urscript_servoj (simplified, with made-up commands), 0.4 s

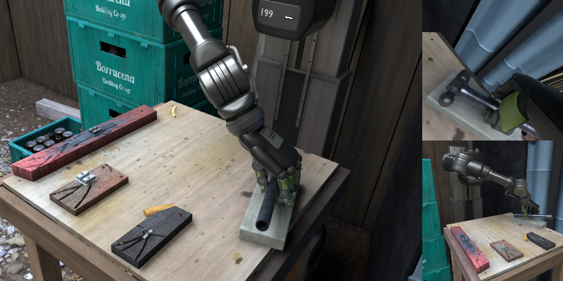R joints 88 4 67 67 131 43 121, 439 191 44, 0 0 -100, -19 98 0, 11, tips 14 34 112, 25 63 113, 6 61 112, -11 62 110, -28 87 96. Torso joints 728. Camera 979 399 464, -72 -47 -51, -58 82 7
servoj([1.5376, 0.0685, 1.1689, 1.1731, 2.2911, 0.7497, 2.1163])
rq_move(220)
set_thumb([0.014, 0.034, 0.112])
set_index([0.025, 0.063, 0.113])
set_middle([0.006, 0.061, 0.112])
set_ring([-0.011, 0.062, 0.110])
set_little([-0.028, 0.087, 0.096])
set_torso([0.728])

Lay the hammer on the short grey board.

servoj([1.5393, 0.0692, 1.1693, 1.1745, 2.2914, 0.7505, 2.1172])
rq_move(104)
set_thumb([0.017, 0.016, 0.113])
set_index([0.025, 0.079, 0.114])
set_middle([0.006, 0.079, 0.114])
set_ring([-0.011, 0.080, 0.111])
set_little([-0.029, 0.094, 0.093])
